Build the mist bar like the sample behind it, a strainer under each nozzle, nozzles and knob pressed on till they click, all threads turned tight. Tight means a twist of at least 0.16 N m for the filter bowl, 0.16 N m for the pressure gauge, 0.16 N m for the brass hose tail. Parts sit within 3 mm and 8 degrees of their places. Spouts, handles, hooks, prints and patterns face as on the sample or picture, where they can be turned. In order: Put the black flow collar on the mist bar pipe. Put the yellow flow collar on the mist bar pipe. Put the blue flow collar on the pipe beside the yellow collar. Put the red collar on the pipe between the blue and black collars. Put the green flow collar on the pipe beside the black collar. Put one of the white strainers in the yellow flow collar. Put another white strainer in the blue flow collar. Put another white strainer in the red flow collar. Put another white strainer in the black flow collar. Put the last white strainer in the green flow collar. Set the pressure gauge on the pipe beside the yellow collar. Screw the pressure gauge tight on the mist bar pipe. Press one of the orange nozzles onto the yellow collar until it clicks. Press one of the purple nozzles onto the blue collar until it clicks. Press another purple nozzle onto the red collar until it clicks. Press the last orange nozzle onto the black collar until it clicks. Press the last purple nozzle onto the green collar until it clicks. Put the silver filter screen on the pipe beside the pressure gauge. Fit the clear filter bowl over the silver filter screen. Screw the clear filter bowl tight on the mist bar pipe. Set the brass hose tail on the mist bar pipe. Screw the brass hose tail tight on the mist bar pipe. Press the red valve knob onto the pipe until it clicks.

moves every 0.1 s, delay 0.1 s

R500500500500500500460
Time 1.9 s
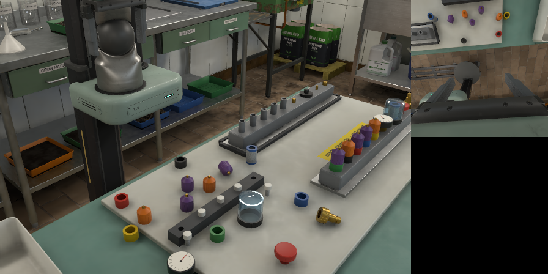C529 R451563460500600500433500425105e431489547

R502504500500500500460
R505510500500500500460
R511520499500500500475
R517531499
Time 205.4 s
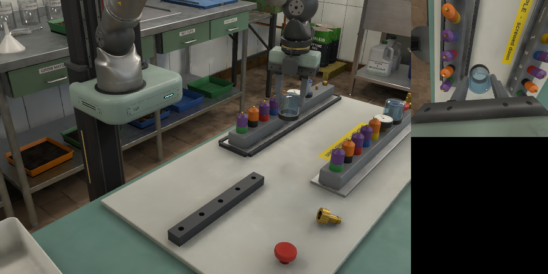C529 R551602488500600499594499467047e472510519

R519493544501483500500
R519494544501482500500
R519493543500482500500
R519493543500482500500
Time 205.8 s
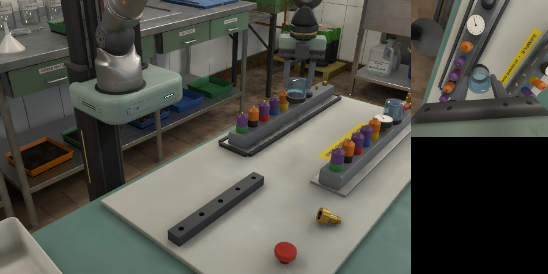C529 R559599508500600500600500494047e475510525

R519493543500482500500
R519493543500483500500
R519494545501484500500
R519496546501485500500
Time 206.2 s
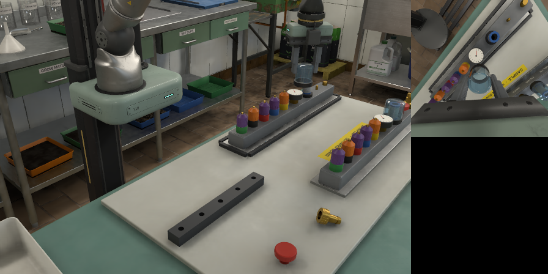C529 R567596528500600500598500520047e480511530

R518503542500489500500
R515509535500494499500
R509513521
R503512507500497500500
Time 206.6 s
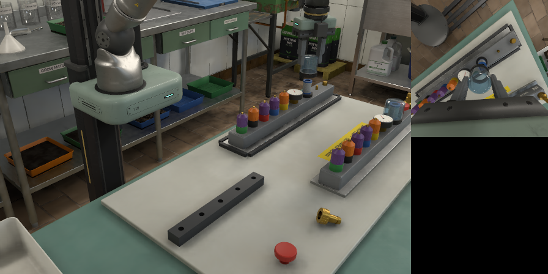C529 R573599543501600500595499531047e486514535

R500508500500483500500e503503499
R500502500500467500500
R500499500500461500500
R500500499500460500500
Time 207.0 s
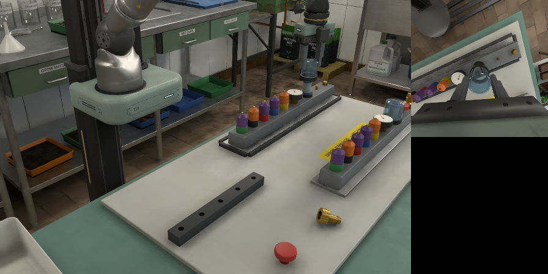C529 R573601543500600500579500561047e487515532

R500500500500460500500
R500500500500460500500
R500500500500460500500
R500500499500463500500
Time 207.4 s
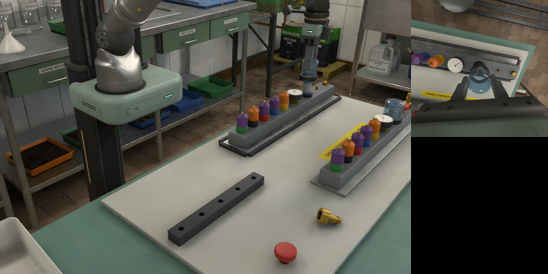C529 R573601543500600500522500598047e487518528

R500500500500477500500
hold
R500500500500499500500
R500500500
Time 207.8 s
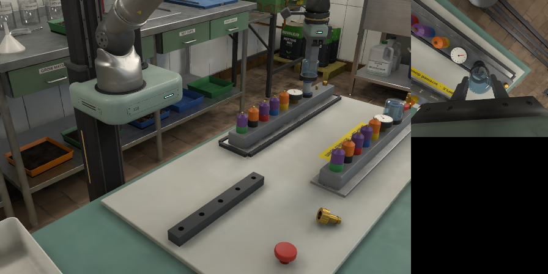C529 R573601543500600500501500600047e487519526

R500501500
R499506500
R499512500
R499517500
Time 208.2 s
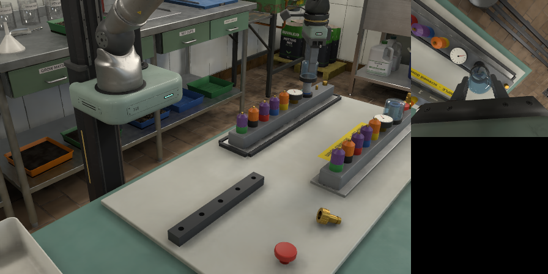C529 R573605543500600500501500600047e488519526

R499519500
R500516500
R500512500
R500506500
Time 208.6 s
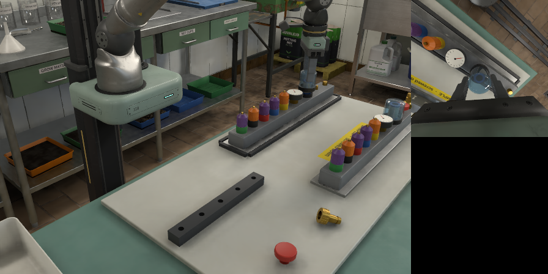C529 R572612543500600500501500600047e489521525

hold
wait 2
R500501500
hold
R500502500
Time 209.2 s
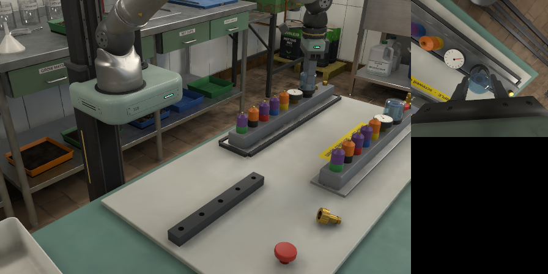C529 R573612543500600500501500600047e490522525

R500503500
R500504500
R500505500
R500504500
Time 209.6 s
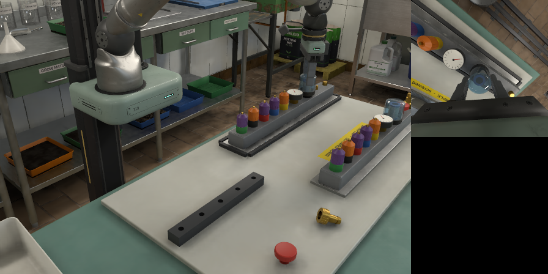C529 R572614543500600500501500600047e490522525

R500502500
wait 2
R500502500500522500500
R500502500500545500500
R500502500500553500500
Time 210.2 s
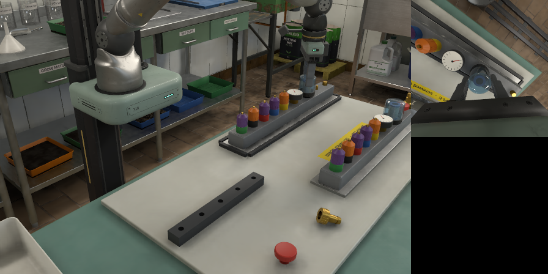C529 R572614543500600500533500594047e490521527

R500502500500554500500
R500502500500554500500
R501502500500554500500
R501502500500554500500
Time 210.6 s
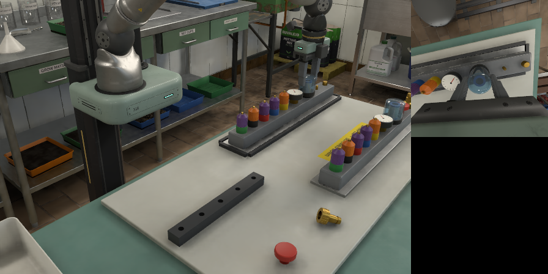C529 R573614543500600500587500549047e491518534

R501502500500554500500
R500502500499554500500
R500502499499554500500
R500502499500554500500
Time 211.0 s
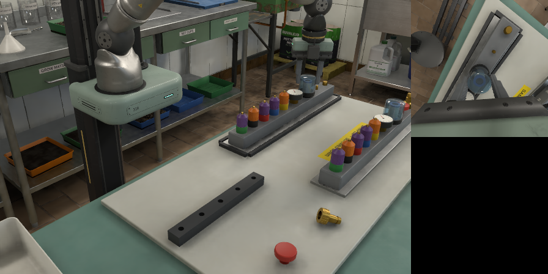C529 R573614543500600500592500461047e491516540

R500502499499554500500
R500502499499554500500
R500502499500554500500
R500502499500554500500
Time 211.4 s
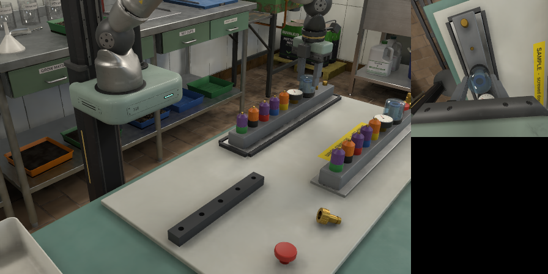C529 R573614543500600500544500410047e492515547

R500502499499554500500
R500502499500554500500
R500502499500554501500
R500502499500554501500
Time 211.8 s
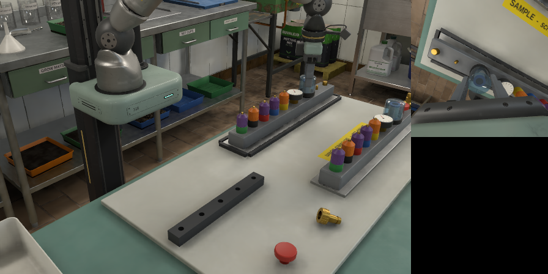C529 R573614543500600500465500406047e492515553

R500502499500554500500
R499502499500554501500
R499502499500554501500
R499502499500554501500
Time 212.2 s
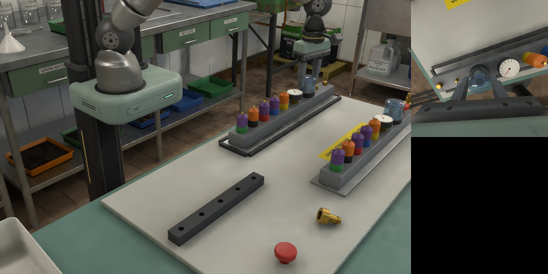C529 R573614543500600500405500470047e493515559

R499502499500554501500
R499502500500554501500
R499502500500554501500
R499502500500554501500
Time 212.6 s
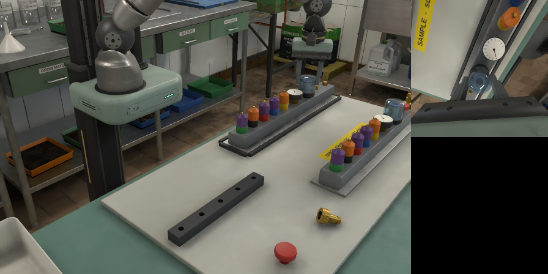C529 R573614543500600500413500549047e494516566

R499502500500554501500
R499502500500554501500
R499502500500554501500e505508519
R500502500500554501500
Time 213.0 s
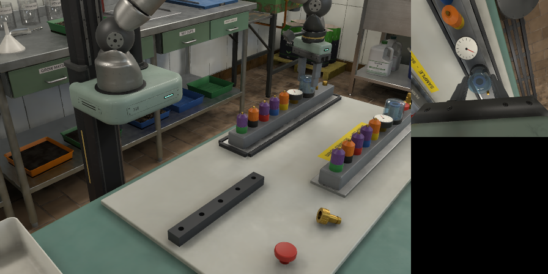C529 R573614543500600500467500594047e495519573

R500502500500550501500
R500502500500531500500
R500501500500511500500
hold
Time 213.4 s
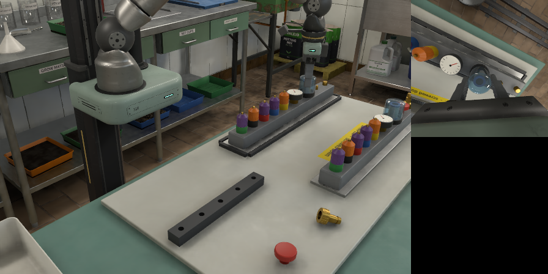C529 R572614543500600500523500597047e496521577

hold
R500502500501500500510
R500502500501500500509
hold
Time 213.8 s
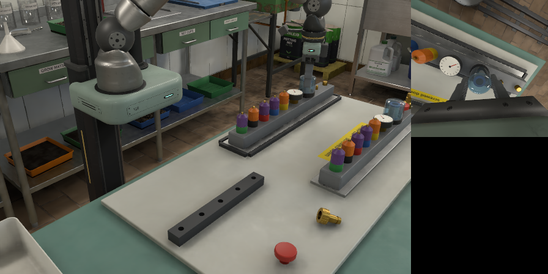C529 R572615543500600500523500597056e497521577

hold
R500499500500488500500
R500499500500466500500
R500500500500452500500
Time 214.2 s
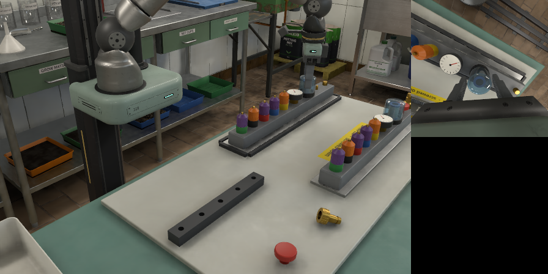C529 R572615543500600500499500600056e496520575

R500500499500448500500
R500500500500446500500
R500500500500446500500
R500500500500447500500
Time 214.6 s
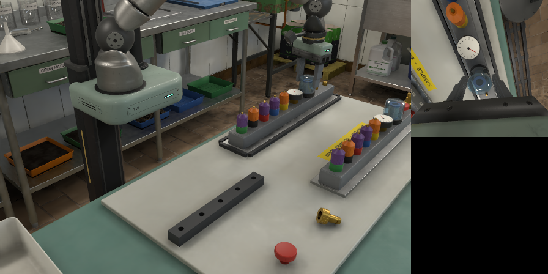C529 R572615543500600500427500568056e495517568

R500500500500447500500
R500500500500446500500
R500500500501446500500
R500500500501447500500
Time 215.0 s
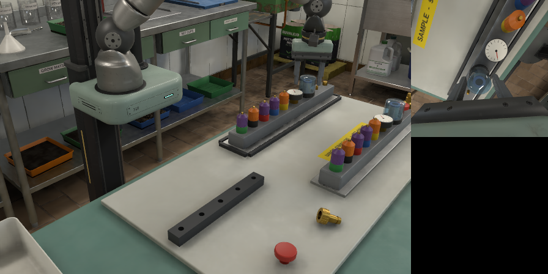C529 R572615543500600500402500482056e494516561

R500500500500447500500
R500500500500447500500
R500500500500447500500
R500500500500446500500
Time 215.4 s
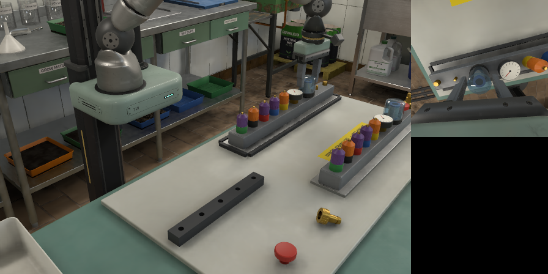C529 R573615543500600500446500416056e493515555

R500500500500446500500
R500500500500447500500
R500500500500447500500
R500501500500446500500
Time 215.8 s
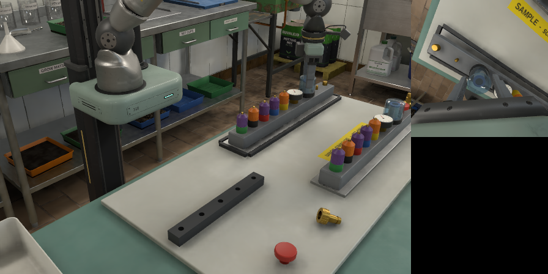C529 R573614543500600500525500403056e492515548

R500501500500447500500
R500500500500447500500
R500499500500447500500e499502489
R500500500500447500500
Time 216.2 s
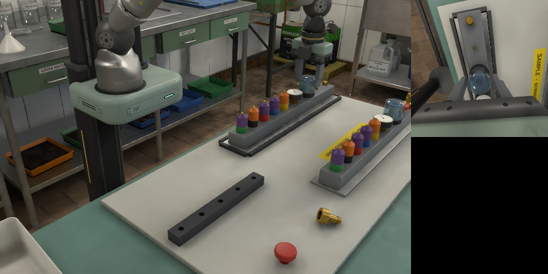C529 R573614543500600500588500452056e491516542

R500500501500446500500
R500500500500446500500
R500500500500447500500
R500500500500447500500
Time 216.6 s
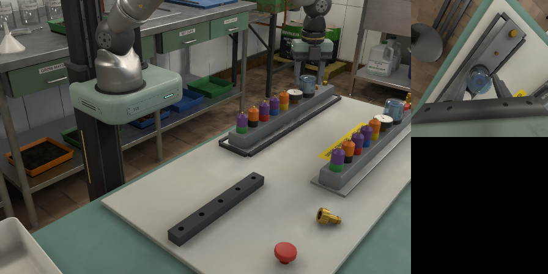C529 R573614543500600500595500532056e491518535

R500500500500447500500
R500501500500447500500
R500500500500446500500
R500500500501446500500
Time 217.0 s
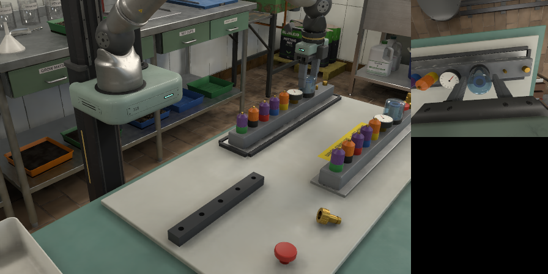C529 R573614543500600500550500586056e490520528

R500500500501447500500
R500500500500459500500
R500500500500481500500
R500500500500495500500
